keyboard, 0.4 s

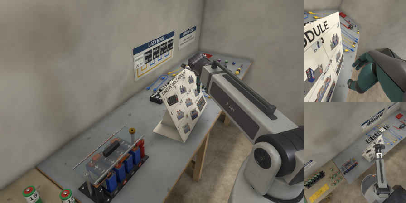R 279 562 976, 0 100 0, 70 0 71, 39, tips 15 21 122, 24 74 123, 7 74 123, -8 31 78, -18 32 71. Base. Camera 762, 0 55 83, 100 0 0

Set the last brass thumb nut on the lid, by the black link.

> d1 f1 w2 B 13 -111 0.0
